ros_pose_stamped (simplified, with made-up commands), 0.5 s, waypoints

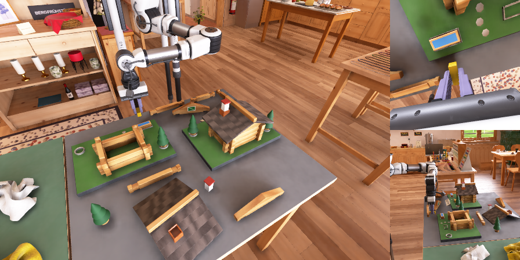R 584 -154 869, 0 0 -100, 6 -100 0, 16. Base. Camera 1313 -154 1372, -69 26 -67, 35 94 0
pose: {position: {x: 0.5837, y: -0.1539, z: 0.8692}, orientation: {x: 1.000, y: 0.030, z: 0.001, w: 0.001}}
gripper: {position: 0.0158}
base: {forward: 0.0000, left: 0.0000, turn_left: 0.000}

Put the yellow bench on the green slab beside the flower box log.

pose: {position: {x: 0.6303, y: -0.2190, z: 0.8853}, orientation: {x: 0.949, y: -0.314, z: -0.001, w: -0.001}}
gripper: {position: 0.0000}
base: {forward: 0.0001, left: 0.0000, turn_left: 0.000}
